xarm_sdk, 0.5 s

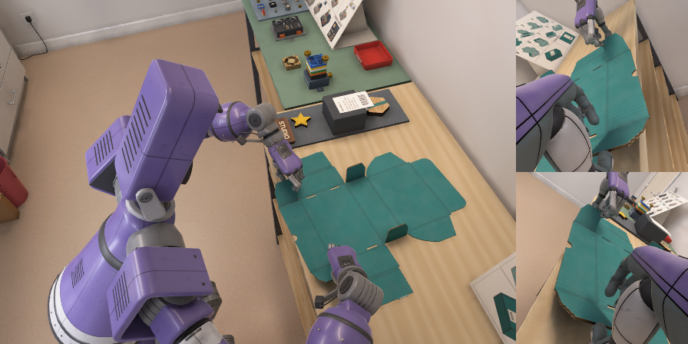R 458 -175 895, 5 17 -98, 26 95 18, 23, tips 16 21 106, 16 73 108, 6 43 74, -10 40 66. L 458 123 895, 5 -17 -98, -25 95 -18, 22, tips 16 -21 106, 16 -73 108, 6 -44 74, -10 -40 66. Base. Camera 200 -595 1898, 15 62 -77, 93 -34 -10
right.set_servo_cartesian([457.8, -174.5, 895.2, 169.9, 0.2, 164.7])
right.set_gripper_position(199)
right.move_thumb(16.0, 20.6, 106.2)
right.move_index(16.5, 72.8, 107.7)
right.move_middle(6.2, 43.4, 74.1)
right.move_ring(-10.2, 40.3, 66.1)
left.set_servo_cartesian([457.8, 123.0, 895.4, -169.9, 0.0, -165.0])
left.set_gripper_position(198)
left.move_thumb(16.3, -20.8, 106.5)
left.move_index(16.5, -72.7, 107.8)
left.move_middle(6.3, -43.6, 74.2)
left.move_ring(-9.9, -40.3, 66.3)
base.move(0.0, 0.0, 0.0)

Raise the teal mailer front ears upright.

right.set_servo_cartesian([457.6, -141.0, 920.3, 169.8, 0.2, 164.8])
right.set_gripper_position(192)
right.move_thumb(16.6, 21.3, 106.8)
right.move_index(16.1, 72.9, 107.7)
right.move_middle(6.2, 43.5, 74.2)
right.move_ring(-10.2, 40.3, 66.2)
left.set_servo_cartesian([458.1, 90.2, 920.9, -169.8, 0.0, -165.1])
left.set_gripper_position(192)
left.move_thumb(16.6, -21.1, 106.6)
left.move_index(16.3, -72.8, 107.9)
left.move_middle(7.0, -43.6, 73.5)
left.move_ring(-9.7, -40.2, 65.6)
base.move(-0.1, 0.0, 0.0)
